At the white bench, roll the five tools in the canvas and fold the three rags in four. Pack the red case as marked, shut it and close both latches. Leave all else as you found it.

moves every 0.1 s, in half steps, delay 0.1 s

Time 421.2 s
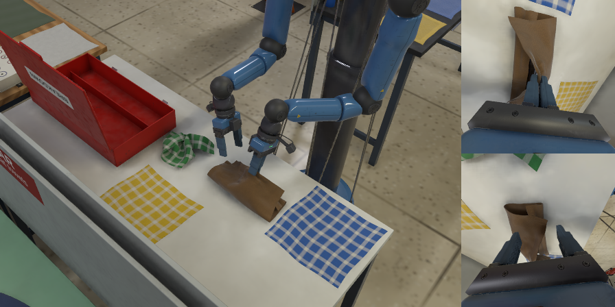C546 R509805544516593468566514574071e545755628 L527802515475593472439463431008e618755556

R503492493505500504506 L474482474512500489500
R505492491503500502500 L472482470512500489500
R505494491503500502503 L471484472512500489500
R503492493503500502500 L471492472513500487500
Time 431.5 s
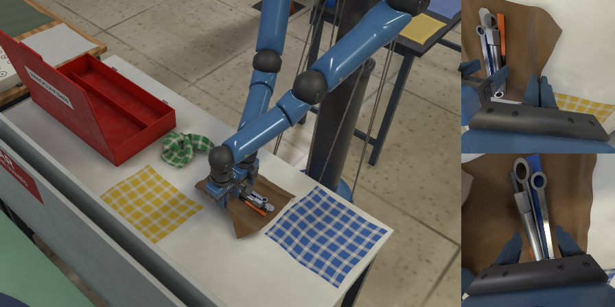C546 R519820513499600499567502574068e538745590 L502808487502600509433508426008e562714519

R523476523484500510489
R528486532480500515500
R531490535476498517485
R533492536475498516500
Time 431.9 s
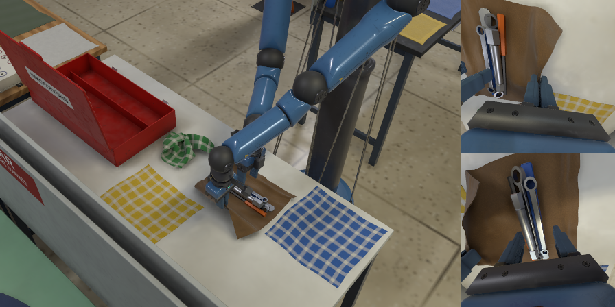C546 R523813518491599488566515574057e542751603 L502808487502600509433508426008e562714519

R533494536475500516495
R529506534475500516500
R526516528476498517496
R526522526476498517500
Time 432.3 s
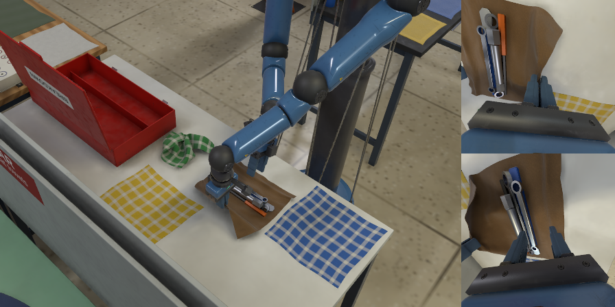C546 R530813526479593469562537569046e547755624 L502808487501600509433508426008e562714519

R526524526476498517496
R523524526478498515500
R523520523479498514500
R518516519483498512500
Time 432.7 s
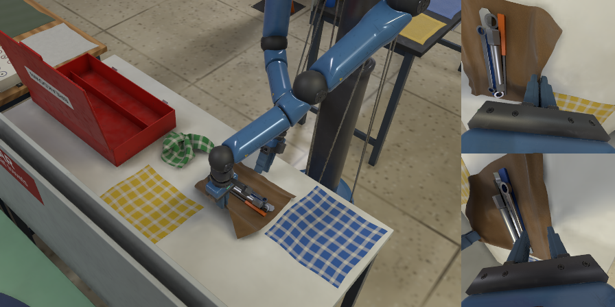C546 R535818531468582453555556562038e547755637 L502808487501600509433508426008e562714519

R514512514487498510500
R508508506
R503502502497500500497
R500498500498500499497
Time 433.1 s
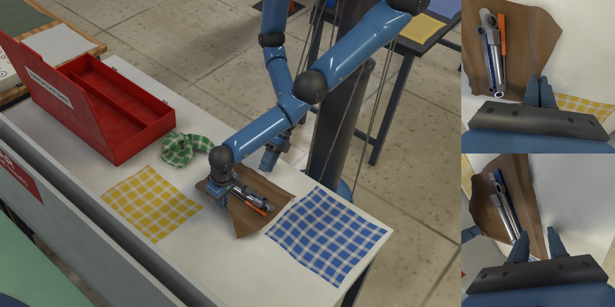C546 R539821535463575445550566556038e545754642 L502808487502600509433508426008e562714519

R500500500500500500500
R500500500500500500497
hold
hold
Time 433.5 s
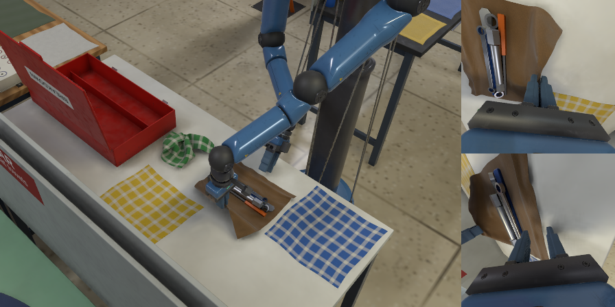C546 R539821535464575444550566556035e545754643 L502808487501600509433508426008e562714519

R497498498508500496500
R495498493516500490500
R492498491520502485497
R492498491525502482500
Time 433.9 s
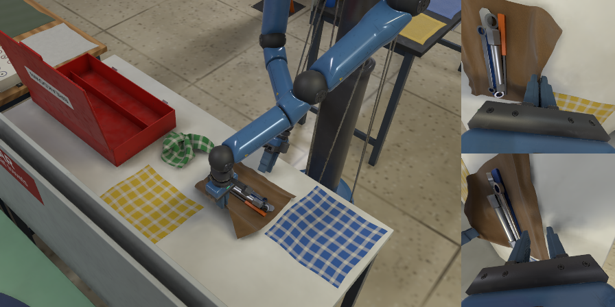C546 R538820534468581450554559561032e546755641 L502808487501600509433508426008e562714519

R490496490528502481500
R490496490528502481497
R492498491528502481500
R495502491527502483500
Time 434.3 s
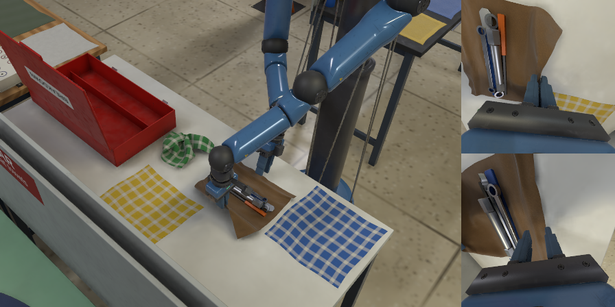C546 R536820531480593469562537570029e547755631 L502808487501600509433508426008e562714519

R495508491527502483500
R495516493528502481500
R497518495527502483500
R498516496522500485500
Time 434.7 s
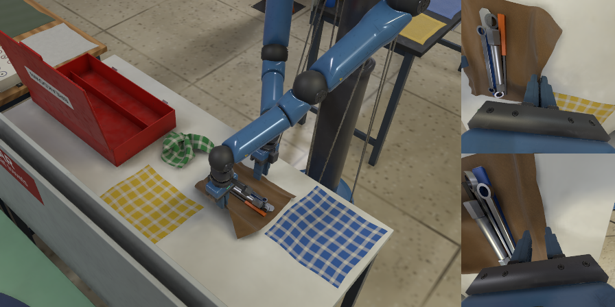C546 R534823530493599489566513574029e546754617 L502808487501600509433508426008e562714519

R498514496516500490500
R500514497509500495500
R500508500504500498500
hold
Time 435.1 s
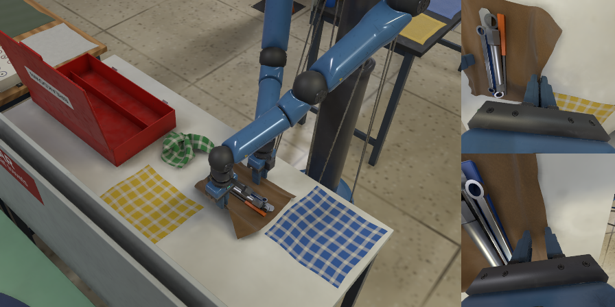C546 R534826529500600500566500575029e544752607 L502808487502600509433508426008e562714519

hold
R500500500
R500502500
R500504500
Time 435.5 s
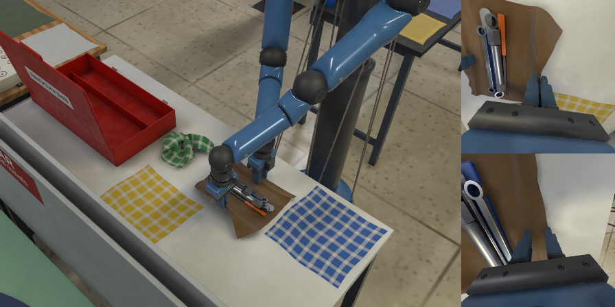C546 R534826529500600500567500575029e544752607 L502808487501600509433508426008e562714519

R500504500
R500506500500500500494
hold
R498506499500500500490
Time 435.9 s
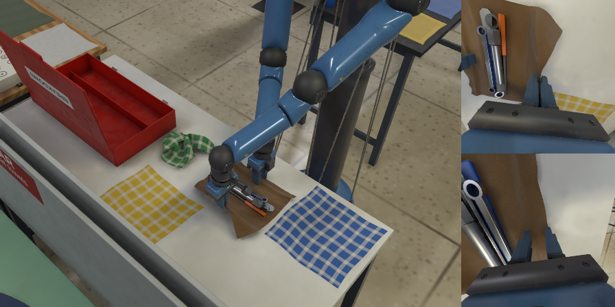C546 R534826529500600500566500575029e544752606 L502808487501600509433508426008e562714519

R497504498500500500490
hold
R498504499500500500497
R497504498500500500493
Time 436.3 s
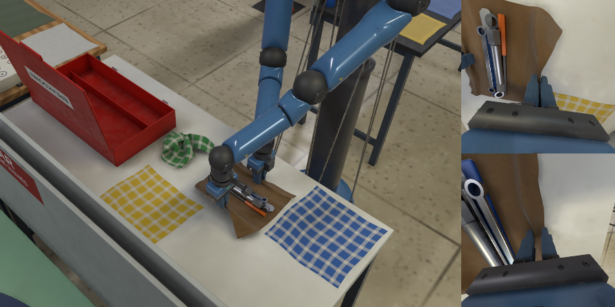C546 R534826528500600500566500575014e544752606 L502808487501600509433508426008e562714519

hold
R497504500500500500497
hold
R497504500500500500497
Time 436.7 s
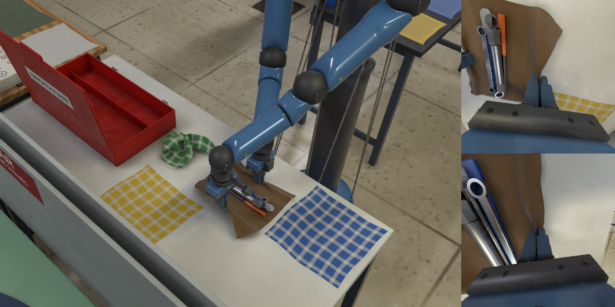C546 R533826528500600500566500575007e544751605 L502808487501600509433508426008e562714519

R498506499
R498506499
R497506500
R496504499
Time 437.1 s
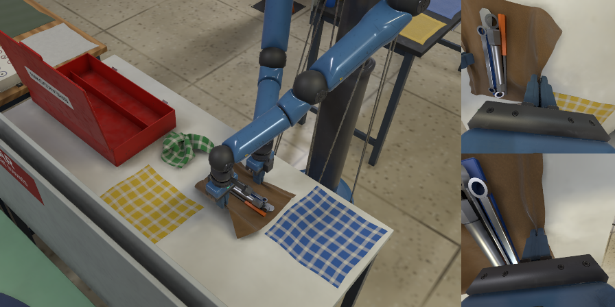C546 R533826527500600500566500575002e544751605 L502808487501600509433508426008e562714519

hold
R500506500
hold
hold
R497496498498500503500
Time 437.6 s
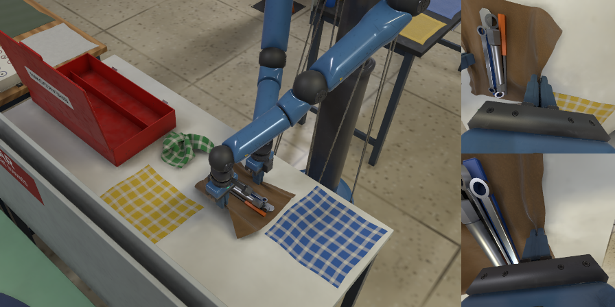C546 R532826527500600500566500575002e544751604 L502808487501600509433508426008e562714519

R495490493494502508500
R492482488491502508500
R489476488490500510500
R487476487486500512500
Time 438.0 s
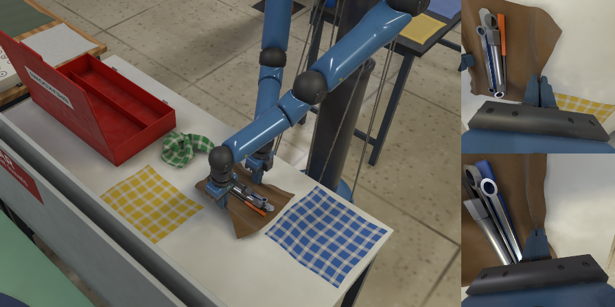C546 R531823525495600495567507574002e544752606 L502808487502600509433508426008e562714519

R487480487480500512500
R487484487477500513500
R487486487479498514500
R487488487479498514500
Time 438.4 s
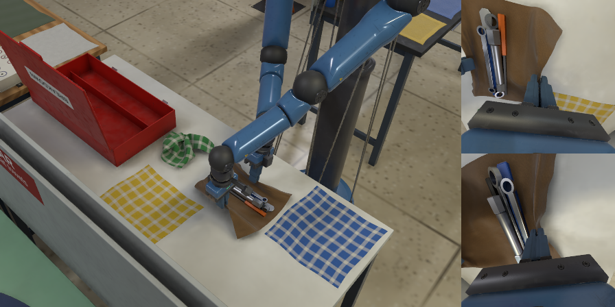C546 R528819522486597481565524572002e545753612 L502808487501600509433508426008e562714519

R488490486477498513500
R487496484479498514500
R486500486479498514500
R487502487479498514500
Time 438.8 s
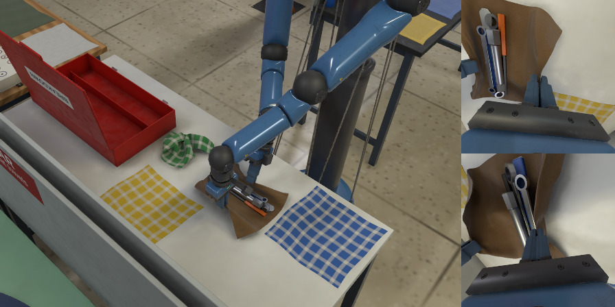C546 R525818519477591465561542568002e546754618 L502808487501600509433508426008e562714519

R489502488480498512500
R490500490485498509500
R492500494489500507500
R495500496492500504500
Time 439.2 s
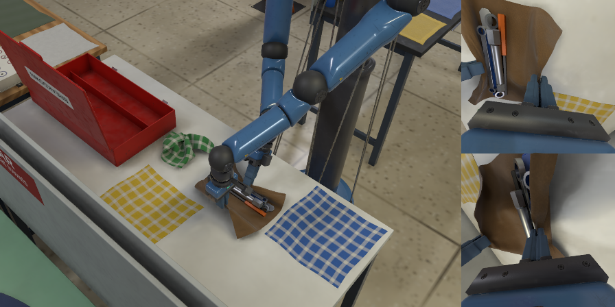C546 R523818517470583453556555562002e547755622 L502808487501600509433508426008e562714519

hold
hold
hold
hold
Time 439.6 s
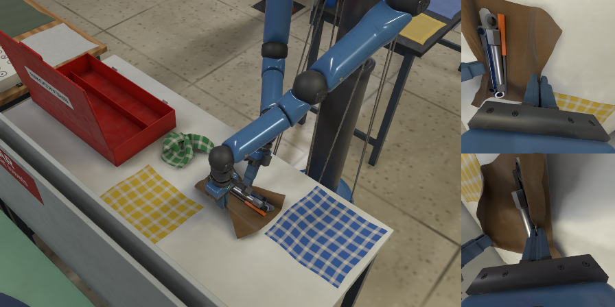C546 R522818516470582451555557561002e547755623 L502808487501600509433508426008e562714519

R497494495500500500508
R492490491499500502518
R490488490
R490488490499500502528
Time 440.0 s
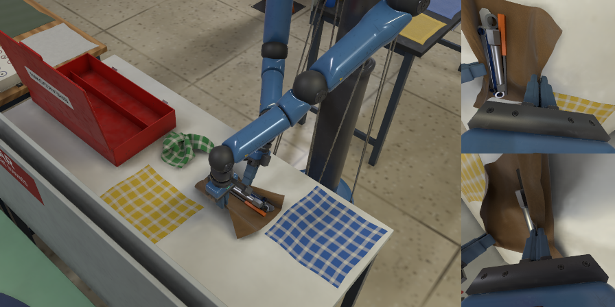C546 R521817515469581451555558561009e547755622 L502808487501600509433508426008e562714519

R490488490
R490488490500500500507
R489490488499500502500
R489492488499498502506
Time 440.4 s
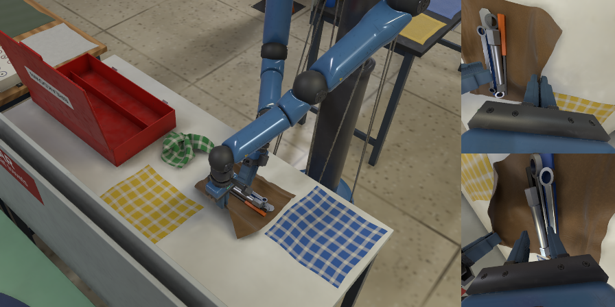C546 R519814513469581450555558560037e546754621 L502808487501600509433508426008e562714519

R489492488497498500500
R488492490497500500507
R488492490497500500500
R488492490497498500500
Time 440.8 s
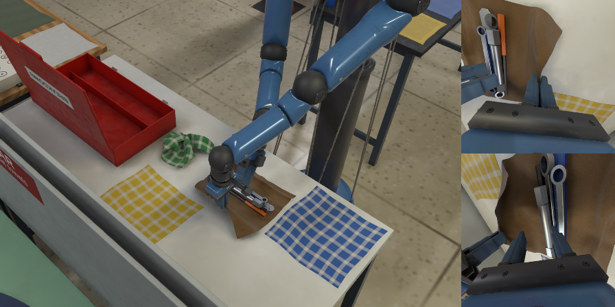C546 R516813510469580449554559560050e546754619 L502808487501600509433508426008e562714519

hold
R498498499499500502500
hold
hold
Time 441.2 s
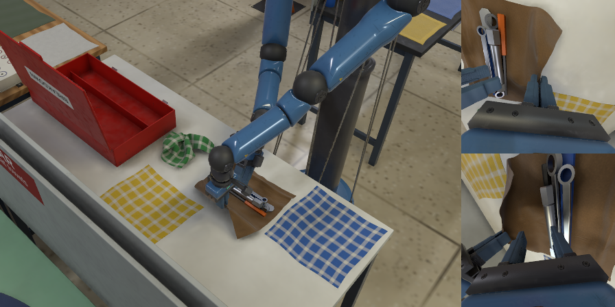C546 R515812509468579447553561559050e545754618 L502808487502600509433508426008e562714519

R502500504505500494503 L500502500505500507500
R502500507511498486509 L502504501508500512500
R501500508515498481500 L503506500510498516500
R503502510519498477515 L502506497512498520500
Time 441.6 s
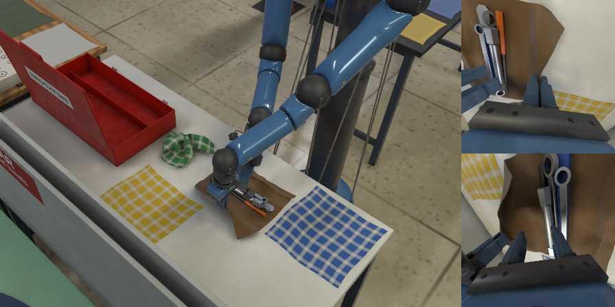C546 R515812510475584452557553563050e545754617 L502809487496599513433507426008e565718519

R503502512520498475500 L504506498514500521500
R503500512520498475521 L503508500515500522500
R502500514520498475500 L501506498515498522500
R500500513520498475522 L501504498512498520500
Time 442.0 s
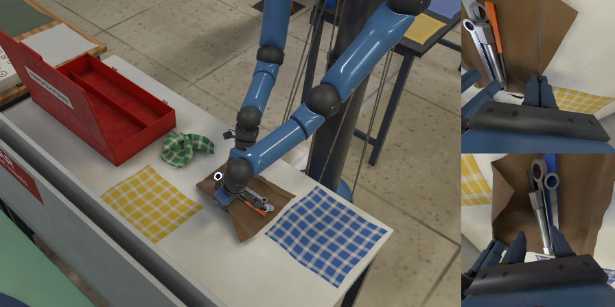C546 R515812513492593465564532570055e542753611 L502810486479595524433504426008e573725518

R500506513519498477500 L502504501509498515500
R499514514517498475500
R498520516516500474500 L502500501502500501500
R497524513515500478500 L500500500
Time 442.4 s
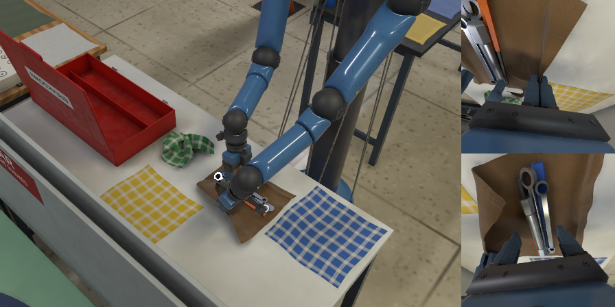C546 R515815516511597478567509574072e538750604 L503811486471591529433502425008e577728517

R498532509508500486500
R500540503502500497497
R502536501
R502526501500500500500
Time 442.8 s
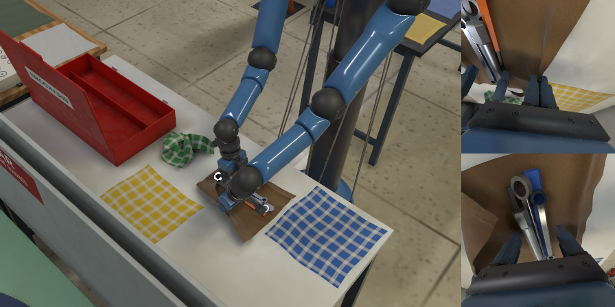C546 R515822517519597483567500574072e534748599 L503811486471591529433502426008e577728517

R500512500
R500502500
hold
R500500500
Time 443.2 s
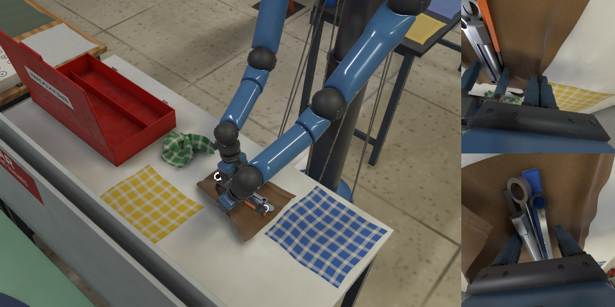C546 R515825517519597483567499574069e534748598 L503811486471591529433502425008e577728517

hold
hold
hold
hold
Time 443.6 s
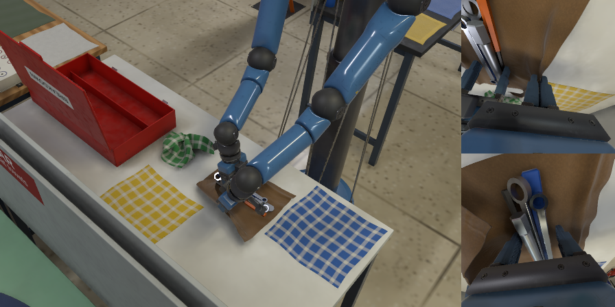C546 R515825517519597483567500574069e534748598 L503811486471591529433502425008e577728517

R500500500500500500497
hold
R500498500499500502497
R498498499
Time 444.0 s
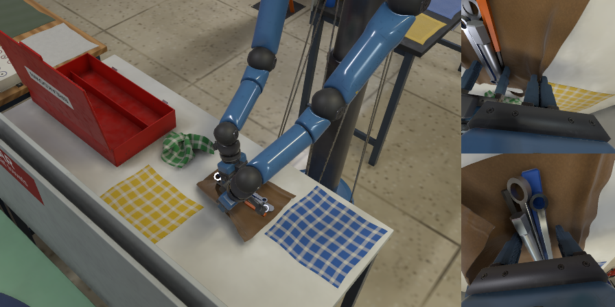C546 R515825517519597483567500574066e534748598 L503811486471591529433502425008e577728517

R500500500500500500497
R500500500
R500500500500500500497
hold
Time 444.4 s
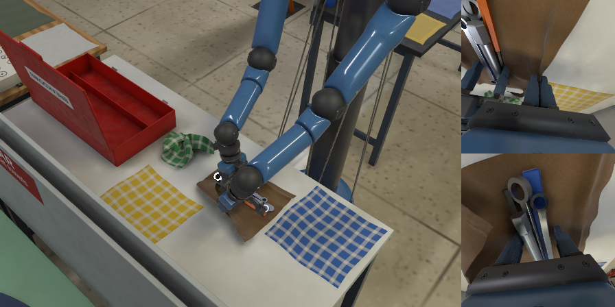C546 R515825517519597483567500574060e534748598 L503811486471591529433502425008e577728517

R500500500500500500497
hold
R500498500500500500497
hold
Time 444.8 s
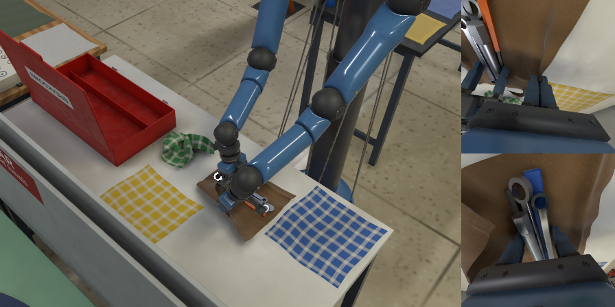C546 R515825517519597483567500574054e534748598 L503811486471591529433502425008e577728517

hold
hold
R498500496
R493500492
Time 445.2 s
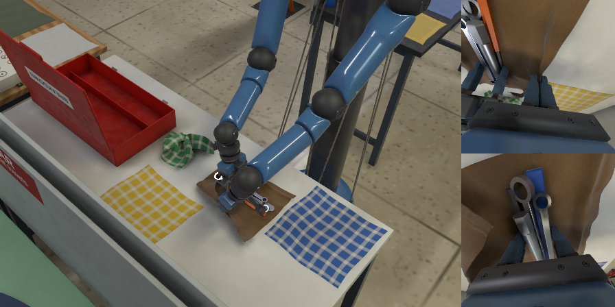C546 R515825517519597483567500574054e534748598 L503811486471591529433502425008e577728517

R489498488
R487498487
R486500486
R485500483
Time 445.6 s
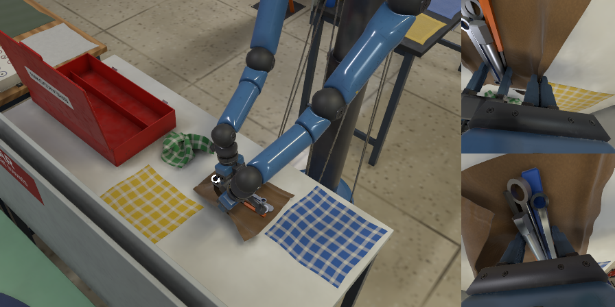C546 R512825514519597483567500574054e532746595 L503811486471591529433502425008e577728517

R487500484498500499500
R486500486498500499497
R487500487
R487498487
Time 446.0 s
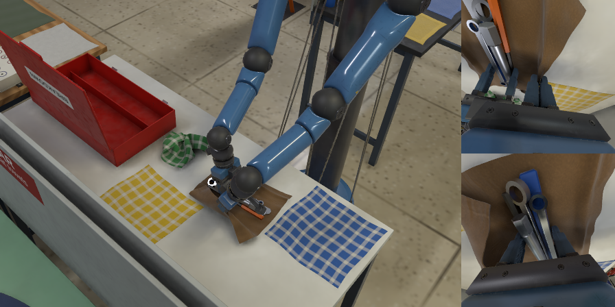C546 R509825511520596483567500575054e529744591 L503811486471591529433502425008e577728517

R490500490
R492500491
hold
hold
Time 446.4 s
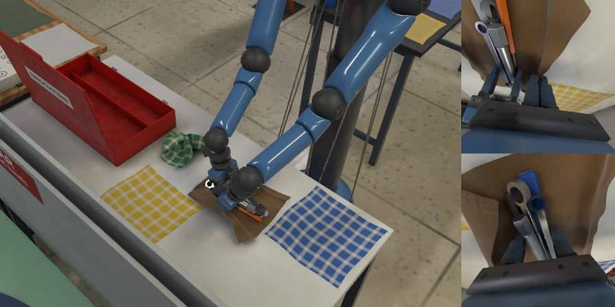C546 R507825509520596483567500574052e528742588 L503811486471591529433502425008e577728517

R500500500
hold
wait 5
R500500500500500500514
hold
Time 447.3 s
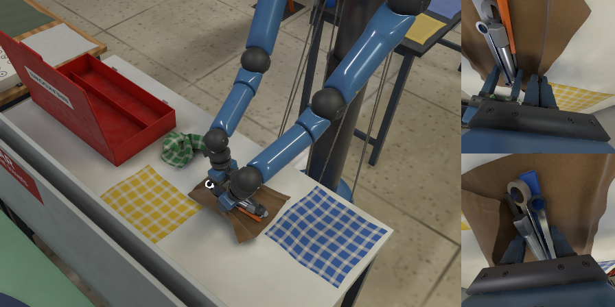C546 R507825509520596483567500574052e527742587 L503811486471591529433502425008e577728517

hold
hold
hold
hold
R500486503
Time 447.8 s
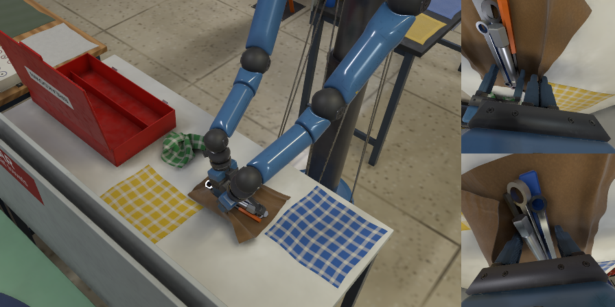C546 R507825509520596483567500574066e527742587 L503811486471591529433502425008e577728517

R499470504
R501458506500500503500
R503454510500500503494
R508462519503500502500
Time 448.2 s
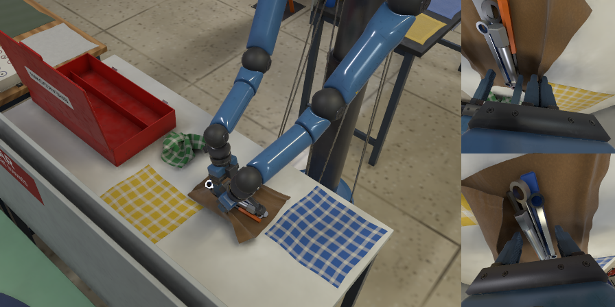C546 R507819509519597483567500574066e529743590 L503811486471591529433502425008e577728517

R511474532506500505486
R516484541508500509500
R518492545510500510481
R519502546511500512500
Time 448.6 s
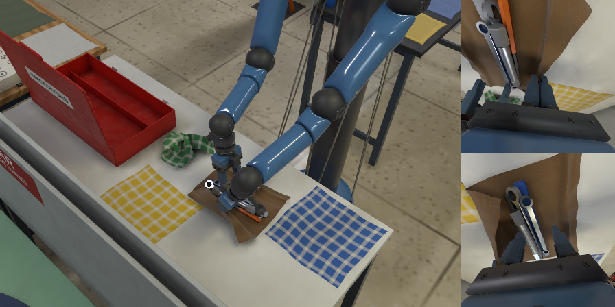C546 R510813516514598486567501574052e533747597 L503811486471591529433502426008e577728517

R523512544511500512491
R526518538511500512500
R523520532511500512495
R517518527510500510500
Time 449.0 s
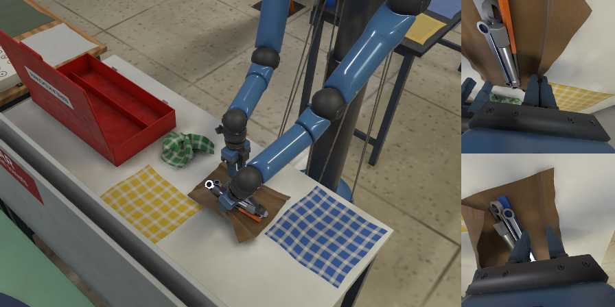C546 R515815525505600495567500574034e538751604 L503811486471591529433502425008e577728517

R514514521507500508500
hold
R502502504
hold
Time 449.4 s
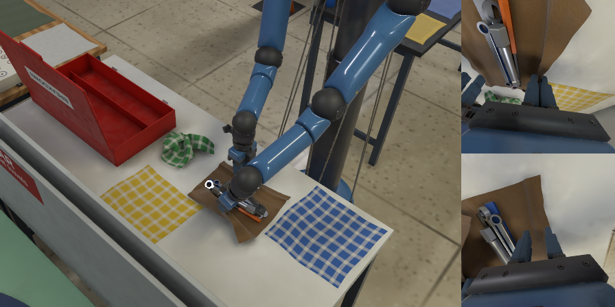C546 R518818530499600500567501574029e540751606 L503811486471591529433502425008e577728517

hold
R501514498
R503530500501500498503
R503536502
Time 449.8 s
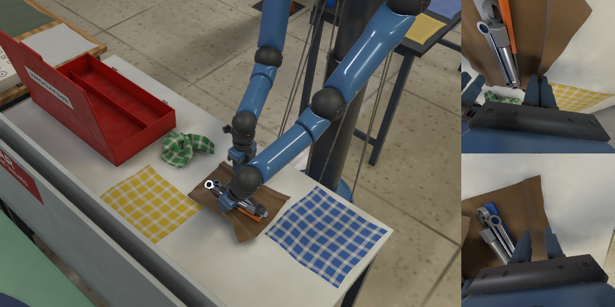C546 R518819530500600500567501574029e540751606 L503811486471591529433502425008e577728517

R502532501
R502520501
hold
R500500500500500500497
